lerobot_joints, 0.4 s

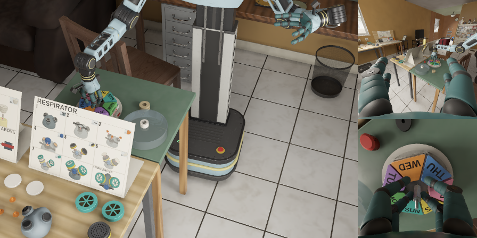R joints 28 22 0 58 20 -88 109, 513 -403 68, 0 1 -100, -51 -86 -1, 25, tips 19 -21 131, 19 21 131, -19 13 133, -19 -14 133. L joints -25 18 67 126 127 -97 33, 290 350 441, 58 -81 -7, -81 -58 -2, 112, tips 19 66 131, 19 -66 131, -19 -66 131, -19 66 131. Torso joints 808. Base. Camera 1819 370 1451, -67 -20 -71, -28 96 0
{"right_j1.pos": 28.5, "right_j2.pos": 21.9, "right_j3.pos": -0.5, "right_j4.pos": 57.7, "right_j5.pos": 20.0, "right_j6.pos": -87.9, "right_j7.pos": 109.2, "right_grip.pos": 23, "right_thumb_x.pos": 18.5, "right_thumb_y.pos": -20.6, "right_thumb_z.pos": 131.3, "right_index_x.pos": 18.6, "right_index_y.pos": 20.9, "right_index_z.pos": 130.9, "right_middle_x.pos": -18.6, "right_middle_y.pos": 13.0, "right_middle_z.pos": 132.8, "right_ring_x.pos": -18.6, "right_ring_y.pos": -14.1, "right_ring_z.pos": 133.2, "left_j1.pos": -25.1, "left_j2.pos": 17.6, "left_j3.pos": 66.8, "left_j4.pos": 125.6, "left_j5.pos": 127.0, "left_j6.pos": -96.6, "left_j7.pos": 33.3, "left_grip.pos": 100, "left_thumb_x.pos": 18.6, "left_thumb_y.pos": 66.1, "left_thumb_z.pos": 131.0, "left_index_x.pos": 18.6, "left_index_y.pos": -66.2, "left_index_z.pos": 131.0, "left_middle_x.pos": -18.6, "left_middle_y.pos": -66.2, "left_middle_z.pos": 131.0, "left_ring_x.pos": -18.6, "left_ring_y.pos": 66.2, "left_ring_z.pos": 131.0, "t1.pos": 807.8, "forward.pos": 0.0, "left.pos": 0.0, "turn_left.pos": 0.0}

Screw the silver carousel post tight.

{"right_j1.pos": 26.5, "right_j2.pos": 19.7, "right_j3.pos": 5.0, "right_j4.pos": 60.0, "right_j5.pos": 15.1, "right_j6.pos": -89.1, "right_j7.pos": 138.9, "right_grip.pos": 22, "right_thumb_x.pos": 18.5, "right_thumb_y.pos": -20.6, "right_thumb_z.pos": 131.3, "right_index_x.pos": 18.6, "right_index_y.pos": 21.0, "right_index_z.pos": 130.9, "right_middle_x.pos": -18.6, "right_middle_y.pos": 2.0, "right_middle_z.pos": 128.9, "right_ring_x.pos": -18.6, "right_ring_y.pos": -2.4, "right_ring_z.pos": 129.1, "left_j1.pos": -25.1, "left_j2.pos": 17.6, "left_j3.pos": 66.8, "left_j4.pos": 125.6, "left_j5.pos": 127.0, "left_j6.pos": -96.6, "left_j7.pos": 33.3, "left_grip.pos": 100, "left_thumb_x.pos": 18.6, "left_thumb_y.pos": 66.1, "left_thumb_z.pos": 131.0, "left_index_x.pos": 18.6, "left_index_y.pos": -66.2, "left_index_z.pos": 131.0, "left_middle_x.pos": -18.6, "left_middle_y.pos": -66.2, "left_middle_z.pos": 131.0, "left_ring_x.pos": -18.6, "left_ring_y.pos": 66.2, "left_ring_z.pos": 131.0, "t1.pos": 807.8, "forward.pos": -0.1, "left.pos": -0.1, "turn_left.pos": 0.0}
